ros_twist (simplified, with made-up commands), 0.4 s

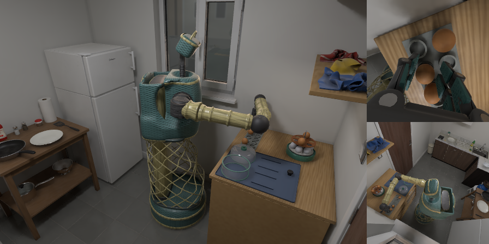R 650 150 65, -1 0 -100, 55 -83 -1, 48. Base. Camera 319 -1563 956, -15 87 -47, 99 17 0

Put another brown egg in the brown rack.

twist: {linear: {x: -0.002, y: -0.001, z: -0.033}, angular: {x: 0.00, y: 0.00, z: 0.00}}
gripper: {position: 0.048}
cmd_vel: {linear: {x: 0.000, y: 0.000}, angular: {z: 0.000}}
